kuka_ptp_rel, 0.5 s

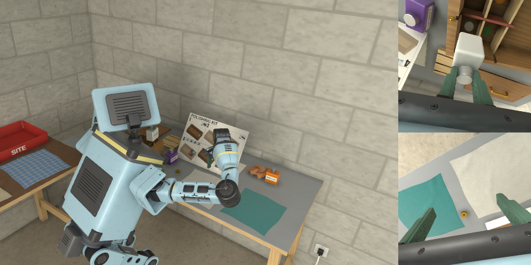R joints 145 66 -81 116 112 -112 55, 411 -329 193, 0 0 -100, 1 100 0, 110. L joints 157 53 -91 125 102 -100 92, 434 242 209, 32 12 -94, -37 93 -1, 26. Torso joints 328. Base. Camera -645 -1161 1137, 64 60 -48, 70 -71 6

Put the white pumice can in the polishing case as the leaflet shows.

L: PTP_REL {A1 0.18, A2 -0.50, A3 0.29, A4 1.41, A5 0.73, A6 -0.14, A7 2.57}
L: GRIP(0.3)
